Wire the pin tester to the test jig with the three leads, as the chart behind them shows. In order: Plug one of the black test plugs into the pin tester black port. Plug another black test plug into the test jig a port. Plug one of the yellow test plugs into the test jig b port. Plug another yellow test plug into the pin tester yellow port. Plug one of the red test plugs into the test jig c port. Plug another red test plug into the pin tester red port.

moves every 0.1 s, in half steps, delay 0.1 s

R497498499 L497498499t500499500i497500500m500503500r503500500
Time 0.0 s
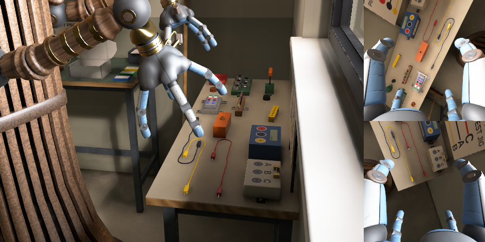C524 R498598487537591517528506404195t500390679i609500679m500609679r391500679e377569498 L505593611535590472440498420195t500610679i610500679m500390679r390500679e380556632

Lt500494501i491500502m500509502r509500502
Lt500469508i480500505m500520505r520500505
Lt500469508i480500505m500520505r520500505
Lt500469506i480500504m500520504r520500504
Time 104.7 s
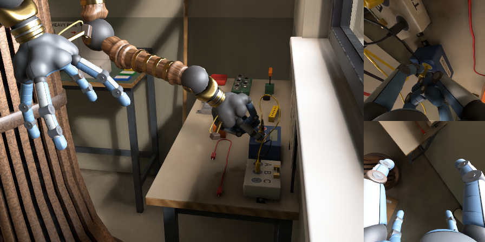C524 R442582448535594502492505400195t500390679i609500679m500609679r391500679e346570500 L556643543570570513430571495000t500474638i516501679m500524596r485501679e426570597

Li506500500r494500500
Li501500500r499500500
Lt500492485i499499500r501499500
Li498499500r502499500
Lr502499499
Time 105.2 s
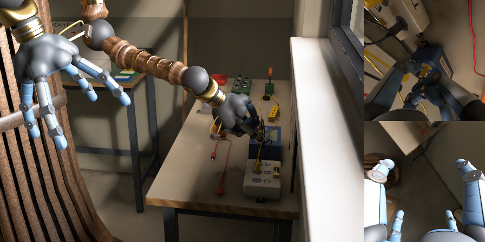C524 R442582448535594502492505400195t500390679i609500679m500609679r391500679e346570500 L556643543570570512430571494000t500474638i521500679m500524597r479501680e426570597

hold
Lt500491484
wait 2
L501488502
L503476503
L505472503
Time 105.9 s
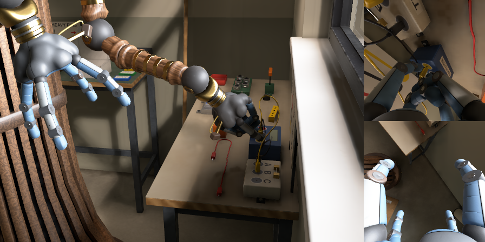C524 R442582448535594502492505400195t500390679i609500679m500609679r391500679e346570500 L557642543570570512430571494000t500474638i520500679m500524596r481500679e426570597

L505476503m500499511
L503484501t500492484
L501492502502500499500
hold
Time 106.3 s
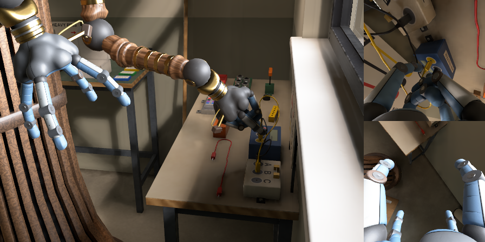C524 R442582448535594502492505400195t500390679i609500679m500609679r391500679e346570500 L558637543570570512430571494000t500474638i520500679m500524596r481500679e426570597

L498500501
Li492500499r508500499
Li491500498r509500498
Li490500498r510500498
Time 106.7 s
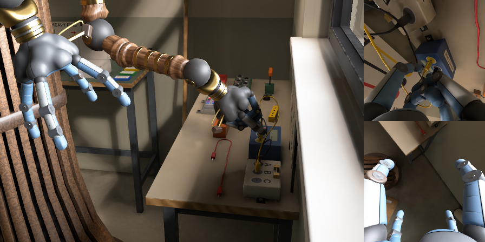C524 R442582448535594502492505400195t500390679i609500679m500609679r391500679e346570500 L558637543570570513430571495000t500474638i519500679m500524596r482500679e427570597

Li488500495r511500495
Li489500495r509500496
Li487500493r513500493
Li486500492m500500510r514500493
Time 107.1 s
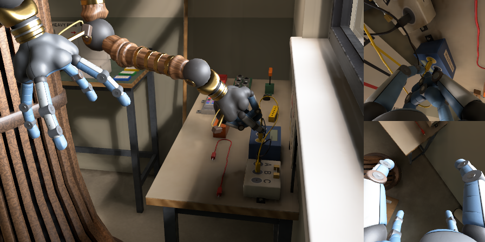C524 R442582448535594502492505400195t500390679i609500679m500609679r391500679e346570500 L558637543570570513430571495000t500474637i511500678m500524596r490500678e427570597

Li485500491r515500492
Li484500490r516500490
Li483500489r517501489
hold
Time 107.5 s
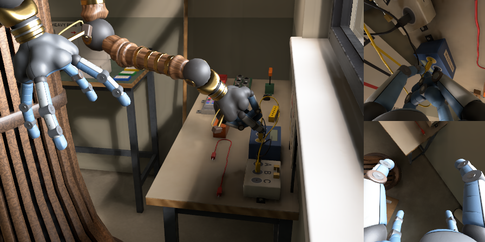C524 R442582448535594502492505400195t500390679i609500679m500609679r391500679e346570500 L558637543570570513430571495000t500474638i511500678m500524596r491500678e427570597

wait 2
L497506503
L497514503497500499500
L495520504
L495524504
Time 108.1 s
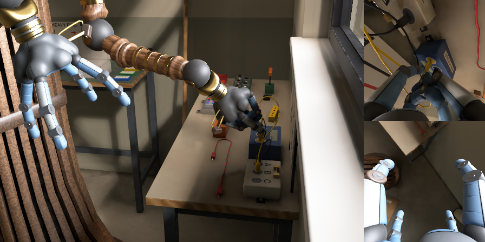C524 R442582448535594502492505400195t500390679i609500679m500609679r391500679e346570500 L558638543571570512430572495000t500474638i511498678m500524596r491498677e426570597

L495526504
L497524503501500502500i489505494r508505495
L496526506i486511493r513511492
L497526505t500492485r515512491
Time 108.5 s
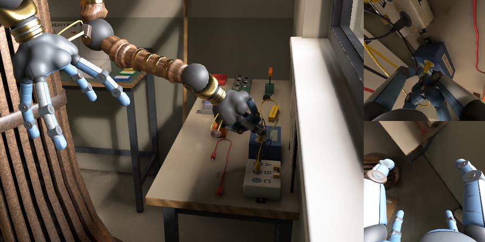C524 R441582448535594502492505400195t500390679i609500679m500609679r391500679e346570500 L557640543571569512431572494000t500474638i511493677m500524596r490493677e426570597

hold
Lt500492484i486512492r515512491
Li485512492
hold
Li508500501r492500501
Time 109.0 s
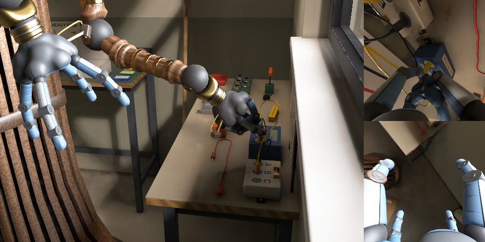C524 R441583448535594502492505400195t500390679i609500679m500609679r391500679e346570500 L557641543572569512432573494000t500474637i510493677m500524596r489493677e427570597

L496524508
Lt500492485i508501501r492500501
Li508508501r492504501
Lt500492484i508509500r492502500
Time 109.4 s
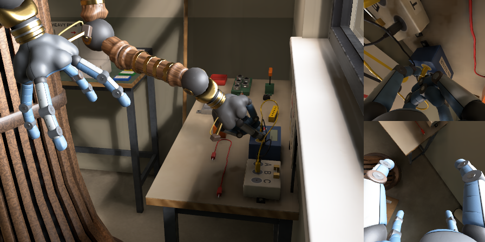C524 R442583448535594502492505400195t500390679i609500679m500609679r391500679e346570500 L557644544571570512430572495000t500474638i517492677m500524596r482493677e427571597

Li508507500r494500499
L496498501i506501501r498501500
Li502499502r501503501
Li499500502r502505502
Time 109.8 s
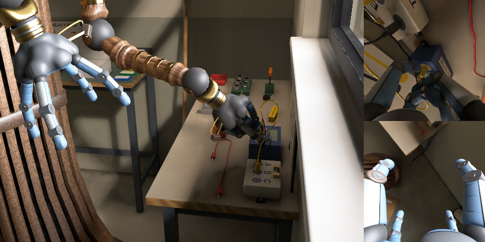C524 R442582448535594502492505400195t500390679i609500679m500609679r391500679e346570500 L557644544570570512430571494000t500474638i524498677m500524595r476494677e427571597

hold
hold
Li499501500r500502500
hold
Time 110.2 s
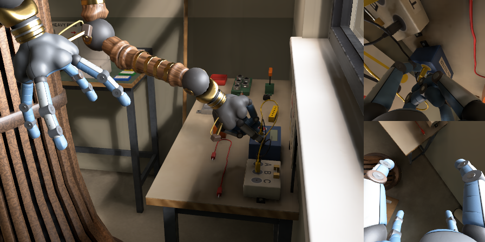C524 R442582448535594502492505400195t500390679i609500679m500609679r391500679e346570500 L557644544570570512430571494000t500474637i523499679m500524596r478499679e427570597

L494494500i500501500r500501500
L470480497
L445464493496500501500
L437458487481494506500
